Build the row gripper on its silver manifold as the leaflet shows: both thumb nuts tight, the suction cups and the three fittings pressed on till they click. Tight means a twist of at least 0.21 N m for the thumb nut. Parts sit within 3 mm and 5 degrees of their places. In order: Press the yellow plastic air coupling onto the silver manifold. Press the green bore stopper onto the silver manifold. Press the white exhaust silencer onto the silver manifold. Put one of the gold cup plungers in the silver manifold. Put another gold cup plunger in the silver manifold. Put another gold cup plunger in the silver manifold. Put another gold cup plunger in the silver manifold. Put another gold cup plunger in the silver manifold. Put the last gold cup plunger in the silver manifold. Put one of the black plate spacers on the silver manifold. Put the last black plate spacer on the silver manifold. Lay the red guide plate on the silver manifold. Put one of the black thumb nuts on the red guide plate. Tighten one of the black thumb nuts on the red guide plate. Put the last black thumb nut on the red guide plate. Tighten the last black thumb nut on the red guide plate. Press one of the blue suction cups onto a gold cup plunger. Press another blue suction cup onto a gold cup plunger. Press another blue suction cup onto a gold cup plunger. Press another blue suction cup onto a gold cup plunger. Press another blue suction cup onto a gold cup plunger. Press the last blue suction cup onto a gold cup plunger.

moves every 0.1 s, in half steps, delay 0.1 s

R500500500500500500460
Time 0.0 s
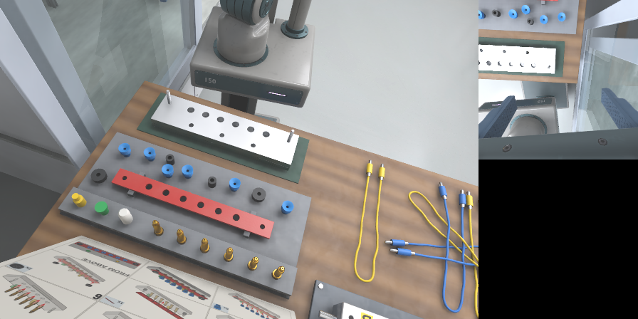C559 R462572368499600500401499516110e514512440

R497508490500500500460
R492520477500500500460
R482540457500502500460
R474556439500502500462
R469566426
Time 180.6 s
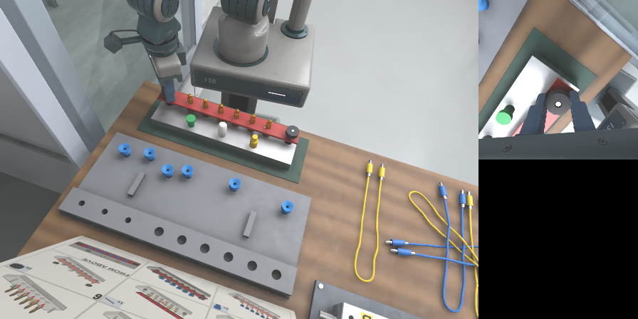C559 R471633372499600500467500595028e506513424

R500500500500614500500
R500500500500614500500
R500500500500614500500
R500500500500614500500
R500500500499614498500
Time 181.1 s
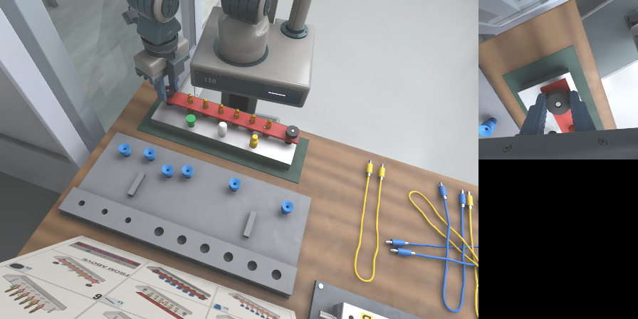C559 R471633372499600500565501576028e507513424

R500500500499614498500
R500500500500616500500
R500500500500608500500
R500500500500574500500
R500500500500536500510
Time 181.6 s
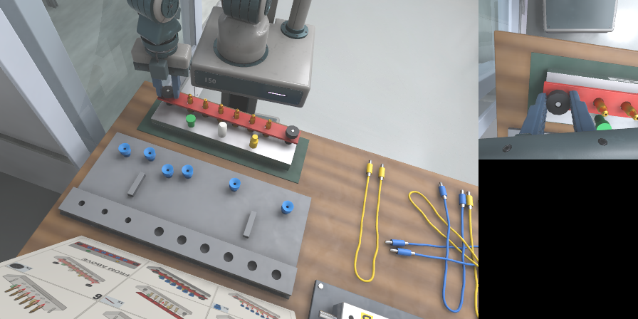C559 R471634372499600500599501486028e507513424

R500500500500512500509
hold
hold
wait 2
R500500500500454500500
R500500500500408500500
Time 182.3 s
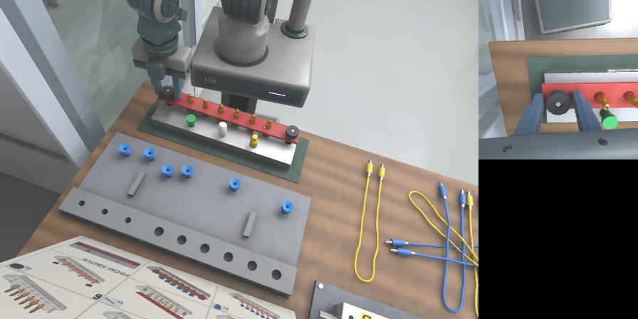C559 R471634372499600500597501477037e507513424

R500500500500388500500
R500500500500386500500
R500500500500386500500
R498500501500386500500
R500500500500386500500
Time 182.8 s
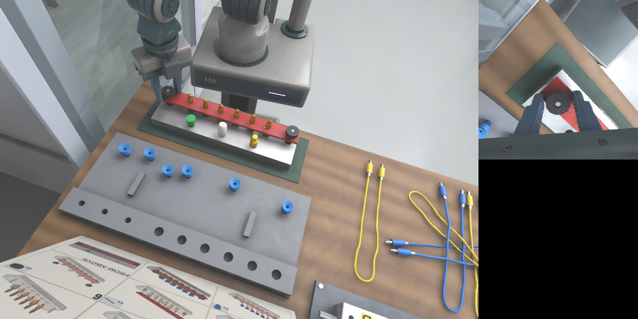C559 R471634372499600500575501566037e507513424

R500500500500386500500
R500498500500386500500
R500498500500386500500
R500500500500386500500
R500500500500386500500
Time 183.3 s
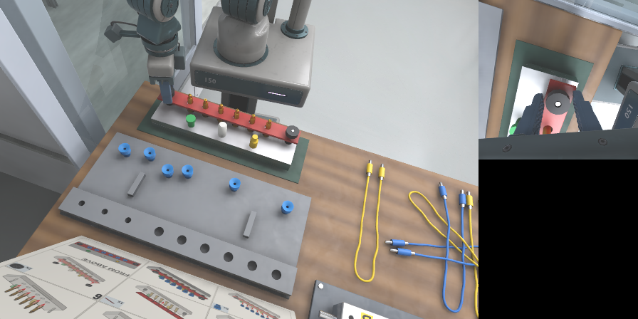C559 R471633372500600499481501598037e506513424

R500500500500386500500
R500500500500386500500
R500500500500386500500
R500500500500386500500
R500500500501386502500
